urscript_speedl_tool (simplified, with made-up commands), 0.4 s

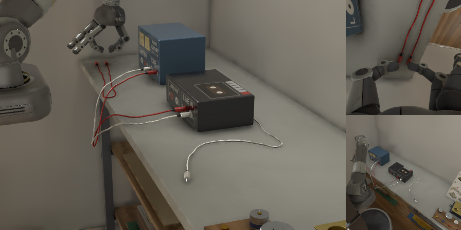R -246 514 2039, -16 99 5, -88 -11 -46, 18, tips 0 -22 157, 30 124 157, 0 20 160, -30 124 157. Base. Camera 571, 0 35 94, 100 1 0

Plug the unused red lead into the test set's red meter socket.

speedl(in_tool([-0.013, -0.018, 0.097, -0.01, 0.01, 0.00]), a=5)
rq_move(225)
set_thumb([0.000, 0.000, 0.000])
set_index([0.000, 0.000, 0.000])
set_middle([0.000, 0.000, 0.000])
set_ring([0.000, 0.000, 0.000])
set_base([0.000, 0.000, 0.000])
